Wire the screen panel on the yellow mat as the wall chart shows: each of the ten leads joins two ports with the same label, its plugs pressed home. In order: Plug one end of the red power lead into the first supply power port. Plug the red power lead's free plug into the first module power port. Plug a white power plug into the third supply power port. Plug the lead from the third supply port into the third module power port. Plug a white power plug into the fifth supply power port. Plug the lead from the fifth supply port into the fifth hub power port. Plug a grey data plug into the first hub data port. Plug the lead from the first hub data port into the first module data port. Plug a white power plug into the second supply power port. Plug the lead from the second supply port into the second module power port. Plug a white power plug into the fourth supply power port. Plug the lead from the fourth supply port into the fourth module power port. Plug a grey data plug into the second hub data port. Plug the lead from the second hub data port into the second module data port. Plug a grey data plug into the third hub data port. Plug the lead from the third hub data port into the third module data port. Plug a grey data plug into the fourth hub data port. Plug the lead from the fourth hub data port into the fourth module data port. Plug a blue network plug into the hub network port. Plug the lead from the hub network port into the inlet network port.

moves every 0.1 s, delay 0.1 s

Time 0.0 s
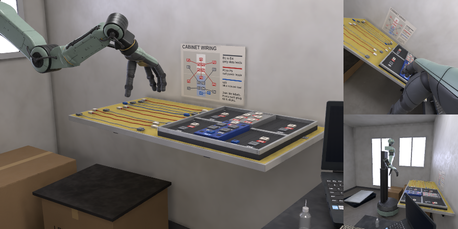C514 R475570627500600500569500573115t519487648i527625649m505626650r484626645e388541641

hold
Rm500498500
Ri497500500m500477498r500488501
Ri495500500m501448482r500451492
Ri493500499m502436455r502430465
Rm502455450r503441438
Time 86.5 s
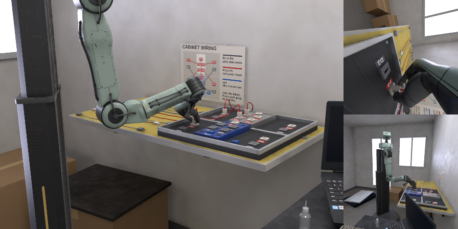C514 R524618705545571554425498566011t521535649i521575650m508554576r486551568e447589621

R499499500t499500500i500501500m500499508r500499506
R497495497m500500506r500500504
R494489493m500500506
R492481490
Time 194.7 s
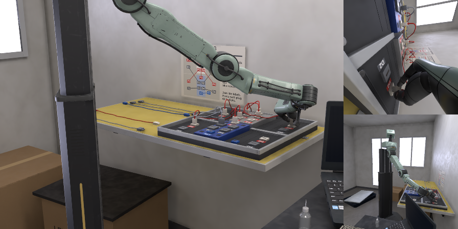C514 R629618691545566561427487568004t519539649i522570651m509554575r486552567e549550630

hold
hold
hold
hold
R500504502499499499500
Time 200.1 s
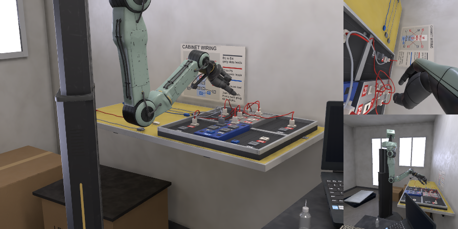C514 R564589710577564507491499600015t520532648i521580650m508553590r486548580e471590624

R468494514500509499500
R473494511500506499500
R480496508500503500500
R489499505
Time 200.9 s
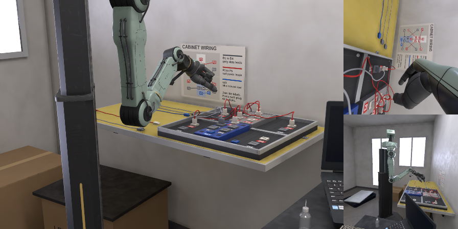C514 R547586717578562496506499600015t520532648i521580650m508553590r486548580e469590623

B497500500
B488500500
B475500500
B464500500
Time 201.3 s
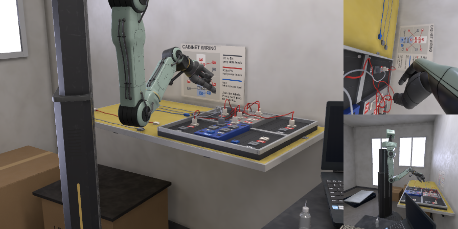C514 R545587717578563496506499600015t520532648i521580650m508553590r486548580e467590623

B462500500
B468500501
B481500501
hold
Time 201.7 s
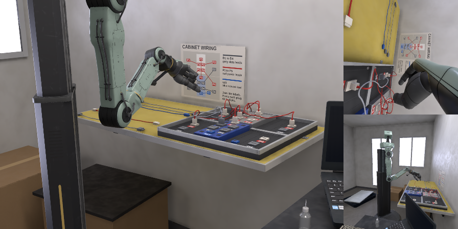C514 R528586714578562496506498600015t520532648i521580650m508553590r486548580e452590620

hold
R503501500
hold
hold
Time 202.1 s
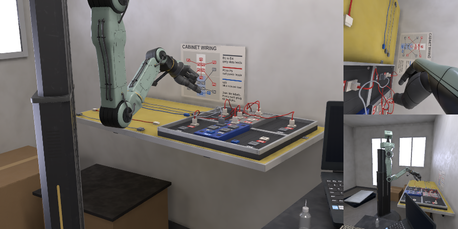C514 R529587715578563496506499600015t520532648i521580650m508553590r486548580e451590620

hold
hold
hold
hold
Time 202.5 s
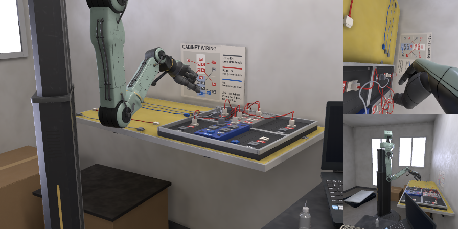C514 R529586714578562496506499600015t520532648i521580650m508553590r486548580e451590620

hold
R493502503
R487505506500502500500
R478510510499505500500
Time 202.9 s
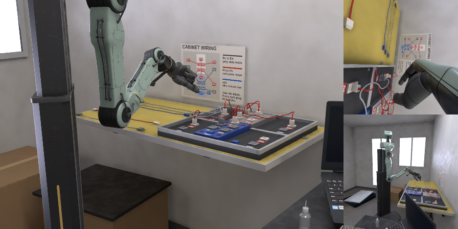C514 R527587715578562496506499600015t520532648i521580650m508553590r486548580e451590620

R470514514499508499500
R465516517499511499500
R463517518499512499500
R462518519499513499500
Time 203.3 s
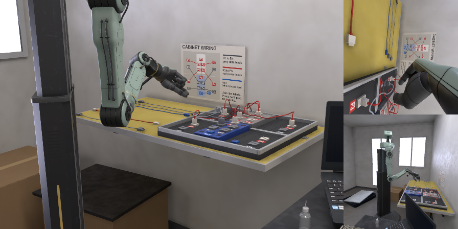C514 R513593721577561484520500598015t520532648i521580650m508553590r486548580e451590622

R460520520500514499500
R457521520500515499500
R457521520499515499500
R459521520499514499500
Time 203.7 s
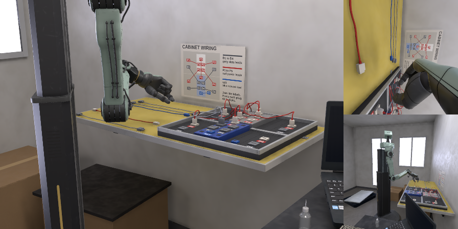C514 R495602729574559467541499591015t520532648i521580650m508553590r486548580e449589634

R461523519499514500500
R467525515499513500500
R476528510499510500500
R488526504499506501500
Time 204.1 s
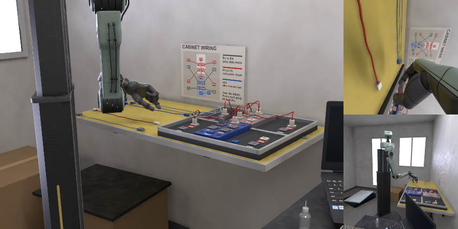C514 R479613736567557452559499581015t520532648i521580650m508553590r486548580e443584652

R498519499500503501500
R503512497
R503506498
hold
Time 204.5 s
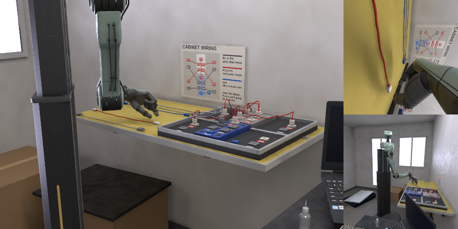C514 R477620735565557449562500578015t520532648i521580650m508553590r486548580e442582655

R500501500
hold
hold
hold
R503501497
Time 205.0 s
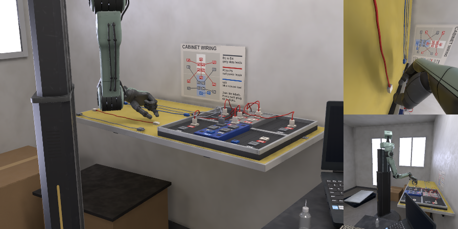C514 R477621735564557449562500578015t520532648i521580650m508553590r486548580e442583655

R506504495
R507511495500501501500
R505516497
R502514499
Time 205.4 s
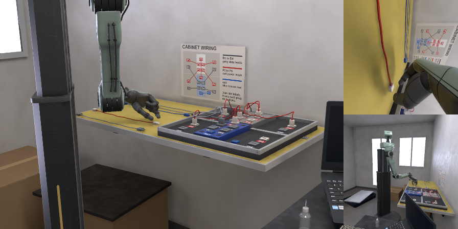C514 R479623734564557449563500578015t520532648i521580650m508553590r486548580e443583654

R500511500
R499507500
R500504500
R500502500500500500500i500501500
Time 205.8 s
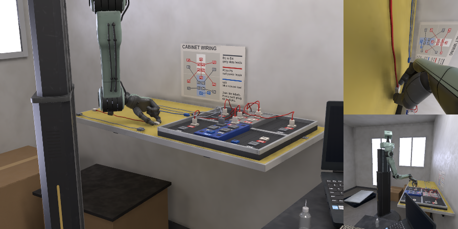C514 R480628733564557448563500578015t520532648i520580650m508553590r486548580e443583654

hold
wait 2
Rt500503500i500497500
Rt500504500i500495500
Rt500504500
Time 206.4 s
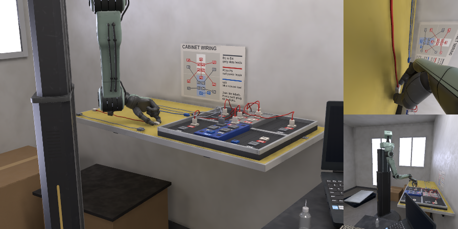C514 R480628733564557448563500578015t519532648i520580650m508553590r486548580e443583654

Rt500504500i501494500
R500502499t500503500i501493499
Rt500503500i501492499
Rt500503500i501491499
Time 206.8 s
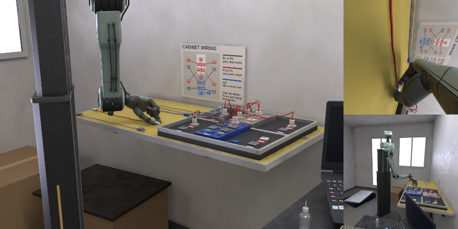C514 R480628734564557449563499578009t519537648i520578651m508553590r486548580e443583654

Rt500503500
Rt500503500i501490499
Rt500501500i501492498
Rt501508498i503486496m500500497r500500498
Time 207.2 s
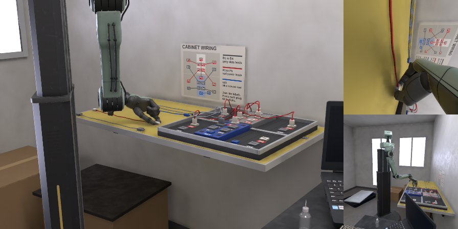C514 R480628734564557449563499578006t519539649i520576652m508553590r486548580e443583654

Rt501515495i503480493m500499496r500500496
R500500498t502517494i504478492m500500496
R500494498t502517494i504478492m500500496r500500496
R501484498m500500496r500500497
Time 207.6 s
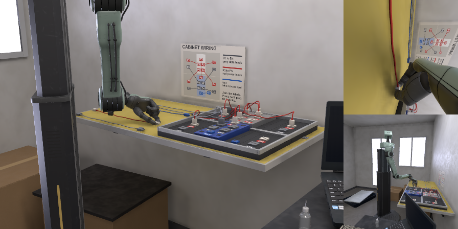C514 R480628734564557449563499578003t519540648i521573651m508552586r486548576e443583654

R503473499501501500500t501512497i502485496m500500496r500500497
R510467496505504500500t501510497i501487496m500500496r500501497
R520464492509507501500t502513496i502485495m500500496r500501497
R527466490512509501500t502515496i503483495m500500496r500501497
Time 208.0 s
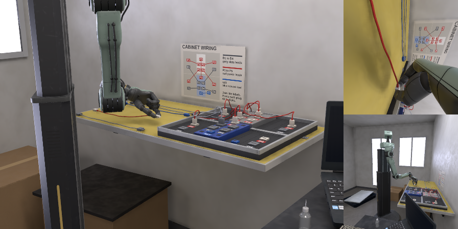C514 R482618733562560449565497576004t519539648i521572651m508553581r486549573e444584652

R528471490514511501500t502518495i503482494r500501497
R527475490515512501500t502520494i503481493m500501498
R527478489515512500500m500501498r500501498
R529480488515511500500t503518494r500502499
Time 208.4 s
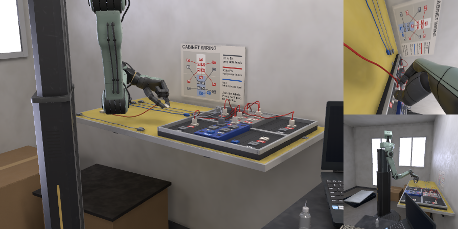C514 R492606729554570453574486565004t519540649i521572651m508553577r486550569e448585649

R530483488515511500500
R532485488515511500500t503516495i503482494r500501499
R532488487514511501500t502518494i503481493
R532491487515511501500t502513497i502486496
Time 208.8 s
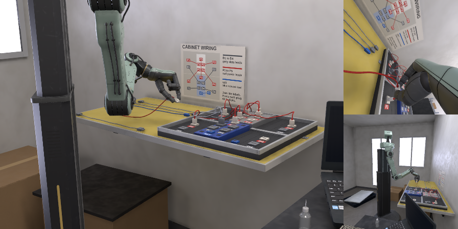C514 R506597724544582464586473544004t520539648i521572651m508554576r486552568e451586647

R533492487515511500500t502511497i502488496
R533493486515511500500t502514496i502486496
R533495486515511501500t502513496i502488496
R534497486515511501500t502511497i502490497
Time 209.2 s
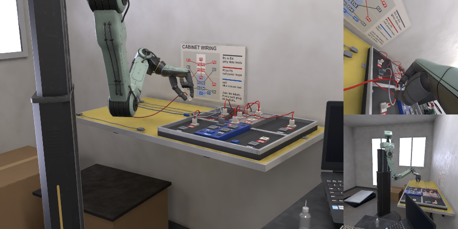C514 R519594719538589475591468525005t520539649i521572651m508554576r486552567e455586644

R533498486515511500500
R533500486515511500500t502512497i502487496
R533500486515511501500t502514496i502485495
R533500486515511501500t502516495i502484494
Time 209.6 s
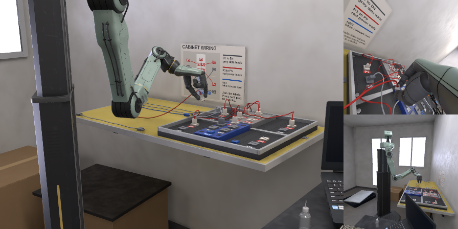C514 R536594713533594493594467498004t520539649i522572651m508554576r486552567e459587641

R533500486515511500500t502518494i502482494
R532501486515511500500t502519494i503481494
R532502486515511501500
R532503486515511501500
